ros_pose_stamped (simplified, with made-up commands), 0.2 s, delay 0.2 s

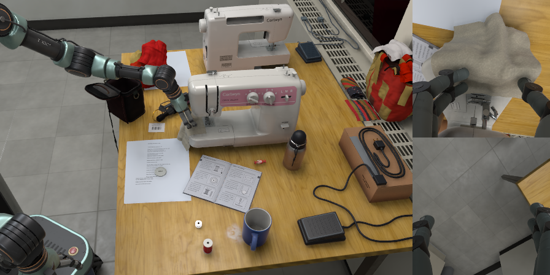R 656 -237 1123, 0 0 -100, 0 100 0, 126, tips 0 -75 146, 12 74 147, -12 74 147. L 566 576 942, 35 19 -92, -61 79 -7, 68, tips 0 60 145, 12 -24 145, -12 -26 147. Camera 1112 -395 1984, -31 63 -72, 89 46 2
right_pose: {position: {x: 0.6562, y: -0.2367, z: 1.1233}, orientation: {x: 0.000, y: -1.000, z: 0.001, w: 0.001}}
right_gripper: {position: 0.1261}
right_thumb: {thumb_x: 0.0000, thumb_y: -0.0749, thumb_z: 0.1456}
right_index: {index_x: 0.0115, index_y: 0.0736, index_z: 0.1467}
right_middle: {middle_x: -0.0115, middle_y: 0.0736, middle_z: 0.1467}
left_pose: {position: {x: 0.5658, y: 0.5763, z: 0.9415}, orientation: {x: -0.323, y: 0.924, z: 0.034, w: 0.201}}
left_gripper: {position: 0.0676}
left_thumb: {thumb_x: 0.0000, thumb_y: 0.0597, thumb_z: 0.1451}
left_index: {index_x: 0.0115, index_y: -0.0241, index_z: 0.1446}
left_middle: {middle_x: -0.0115, middle_y: -0.0259, middle_z: 0.1469}

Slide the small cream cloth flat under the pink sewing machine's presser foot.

right_pose: {position: {x: 0.6566, y: -0.2366, z: 1.1233}, orientation: {x: 0.000, y: -1.000, z: 0.001, w: 0.001}}
left_pose: {position: {x: 0.5661, y: 0.5759, z: 0.9395}, orientation: {x: -0.324, y: 0.924, z: 0.033, w: 0.201}}
left_gripper: {position: 0.0613}
left_thumb: {thumb_x: 0.0000, thumb_y: 0.0452, thumb_z: 0.1459}
left_index: {index_x: 0.0115, index_y: -0.0382, index_z: 0.1463}
left_middle: {middle_x: -0.0115, middle_y: -0.0370, middle_z: 0.1469}
